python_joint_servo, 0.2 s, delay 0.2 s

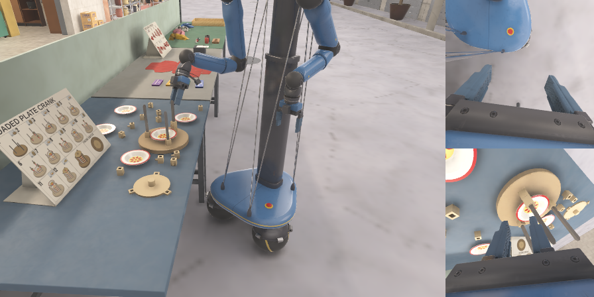R joints 13 -18 127 17 -79 0, 426 -230 148, 53 17 -83, 12 95 27, 35. L joints 1 -54 134 0 -80 -1, 114 216 62, 0 0 -100, 0 100 0, 94. Torso joints 717. Base. Camera 1274 859 681, -64 -58 -50, -68 73 1
right.servo_j([0.222, -0.322, 2.222, 0.289, -1.378, 0.002])
right.gripper.move(0.035)
left.servo_j([0.010, -0.943, 2.338, 0.001, -1.395, -0.010])
left.gripper.move(0.094)
torso.move(0.717)
base.move(0.000, 0.000, 0.000)

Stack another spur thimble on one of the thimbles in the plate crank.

right.servo_j([0.525, -0.138, 2.032, 0.470, -1.652, 0.343])
left.servo_j([0.006, -0.942, 2.338, 0.000, -1.396, -0.005])
